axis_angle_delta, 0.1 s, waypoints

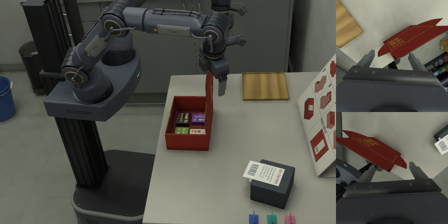R 584 -274 1122, -10 22 -97, 61 -75 -24, 98. L 562 -58 1122, -5 -24 -97, -43 -87 23, 97. Base. Camera 817 -1382 1885, -27 74 -61, 96 26 -10

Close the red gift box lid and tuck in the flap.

right position: -0.5 -0.1 -1.0; rotation: 0.09 0.99 0.11 0.1
left position: -0.5 -0.1 -1.0; rotation: 0.50 0.86 0.07 0.1
base: 0.0 0.0 0.0
